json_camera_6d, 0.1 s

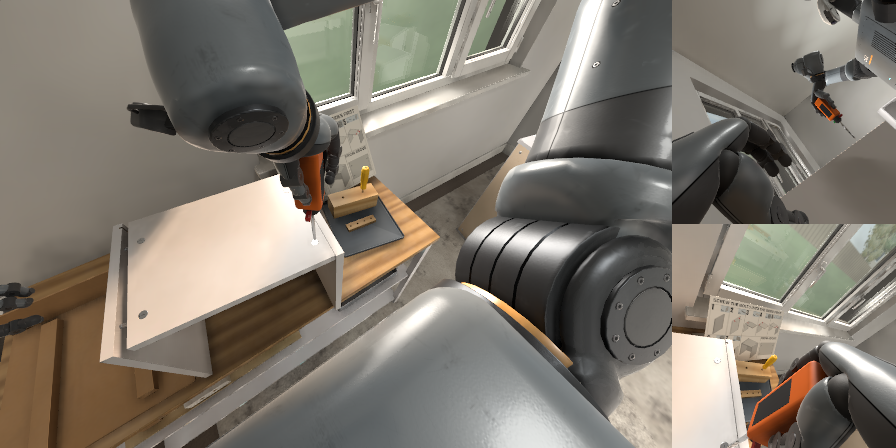R -43 -63 352, 3 56 83, 26 -81 53, 35, tips 10 19 122, 26 69 125, 6 72 126, -14 61 121. L -520 144 394, 71 -9 70, -42 74 53, 49, tips 17 -14 123, 27 -80 125, 6 -80 124, -13 -40 67. Base. Head -33 54. Camera 1519, 0 -59 -80
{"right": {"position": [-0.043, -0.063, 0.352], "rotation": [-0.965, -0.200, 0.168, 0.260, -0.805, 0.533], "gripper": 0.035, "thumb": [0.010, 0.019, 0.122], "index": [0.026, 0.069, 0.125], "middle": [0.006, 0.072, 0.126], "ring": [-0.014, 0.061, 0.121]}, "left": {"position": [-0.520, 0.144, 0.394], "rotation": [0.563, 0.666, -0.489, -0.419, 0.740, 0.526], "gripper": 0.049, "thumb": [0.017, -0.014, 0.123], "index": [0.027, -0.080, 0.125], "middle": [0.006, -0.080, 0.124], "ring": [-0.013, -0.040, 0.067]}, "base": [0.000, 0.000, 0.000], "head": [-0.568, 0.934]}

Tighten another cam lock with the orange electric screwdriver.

{"right": {"position": [-0.042, -0.059, 0.357], "rotation": [-0.965, -0.200, 0.168, 0.260, -0.808, 0.528], "gripper": 0.021, "thumb": [0.016, 0.052, 0.112], "index": [0.024, 0.047, 0.117], "middle": [0.006, 0.058, 0.121], "ring": [-0.013, 0.061, 0.121]}, "left": {"position": [-0.519, 0.144, 0.394], "rotation": [0.564, 0.667, -0.487, -0.420, 0.739, 0.526], "gripper": 0.050, "thumb": [0.017, -0.014, 0.123], "index": [0.026, -0.080, 0.125], "middle": [0.006, -0.079, 0.124], "ring": [-0.013, -0.040, 0.067]}, "base": [0.000, 0.000, 0.000], "head": [-0.567, 0.934]}
